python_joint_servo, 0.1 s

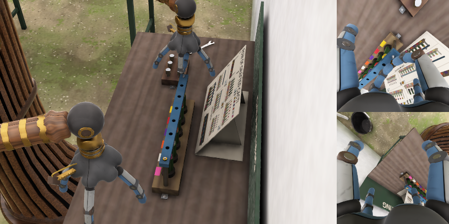R joints 86 94 -82 104 96 -97 -72, 557 -594 380, 0 0 -100, 0 100 0, 195, tips 0 -110 179, 109 0 179, 0 109 179, -109 0 179. L joints 43 68 -80 104 -106 100 144, 672 149 219, 0 -9 -100, 6 99 -9, 7, tips 0 13 162, 121 0 174, 0 -13 162, -121 0 174. Torso joints 416. Base. Camera 858 -1196 1328, -13 69 -71, 99 17 -2
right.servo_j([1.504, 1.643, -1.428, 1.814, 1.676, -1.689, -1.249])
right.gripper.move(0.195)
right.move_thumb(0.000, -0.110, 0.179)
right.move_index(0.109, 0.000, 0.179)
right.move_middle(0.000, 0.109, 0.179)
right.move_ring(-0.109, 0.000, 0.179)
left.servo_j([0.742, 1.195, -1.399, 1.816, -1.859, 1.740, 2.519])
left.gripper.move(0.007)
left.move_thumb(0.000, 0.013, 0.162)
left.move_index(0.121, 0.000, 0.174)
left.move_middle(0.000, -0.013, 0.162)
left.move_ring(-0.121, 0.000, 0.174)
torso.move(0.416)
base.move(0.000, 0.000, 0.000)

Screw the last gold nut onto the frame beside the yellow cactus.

left.servo_j([0.746, 1.180, -1.418, 1.809, -1.878, 1.723, 2.510])
left.gripper.move(0.000)
left.move_thumb(0.000, 0.011, 0.161)
left.move_index(0.122, 0.000, 0.174)
left.move_middle(0.000, -0.009, 0.160)
